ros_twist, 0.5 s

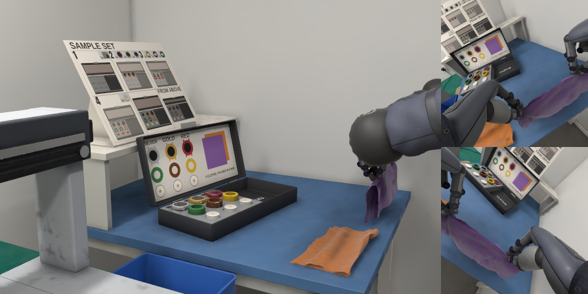R 587 -279 134, 1 4 -100, 94 34 3, 0, tips 14 39 125, 24 48 125, 7 50 126, -10 43 56, -22 42 51. L 540 -106 132, 7 -23 -97, -98 -18 -3, 0, tips 16 -37 126, 26 -49 125, 8 -50 126, -10 -43 56, -22 -42 51. Base. Camera 27 961 432, 69 -70 -20, -71 -70 0

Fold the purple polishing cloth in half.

right_twist: {linear: {x: 0.060, y: 0.020, z: -0.034}, angular: {x: 0.00, y: 0.04, z: 0.00}}
right_gripper: {position: 0.000}
right_thumb: {thumb_x: 0.000, thumb_y: 0.000, thumb_z: 0.000}
right_index: {index_x: 0.000, index_y: 0.000, index_z: 0.000}
right_middle: {middle_x: 0.000, middle_y: 0.000, middle_z: 0.000}
right_ring: {ring_x: 0.000, ring_y: 0.000, ring_z: 0.000}
right_little: {little_x: 0.000, little_y: 0.000, little_z: 0.000}
left_twist: {linear: {x: 0.062, y: 0.020, z: -0.034}, angular: {x: 0.02, y: 0.04, z: 0.01}}
left_gripper: {position: 0.000}
left_thumb: {thumb_x: 0.000, thumb_y: 0.000, thumb_z: 0.000}
left_index: {index_x: 0.000, index_y: 0.000, index_z: 0.000}
left_middle: {middle_x: 0.000, middle_y: 0.000, middle_z: 0.000}
left_ring: {ring_x: 0.000, ring_y: 0.000, ring_z: 0.000}
left_little: {little_x: 0.000, little_y: 0.000, little_z: 0.000}
cmd_vel: {linear: {x: 0.000, y: 0.000}, angular: {z: 0.000}}
